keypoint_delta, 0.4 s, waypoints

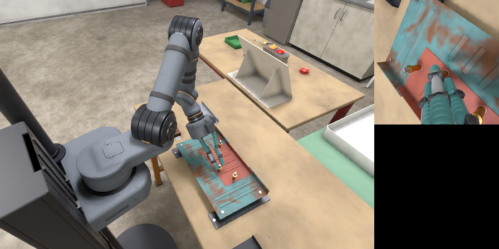R 118 712 485, 42 75 -51, -90 31 -29, 21. Base. Camera 802, 0 71 71, 100 1 0

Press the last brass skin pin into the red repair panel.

R493463519516492501482508498 B500500500
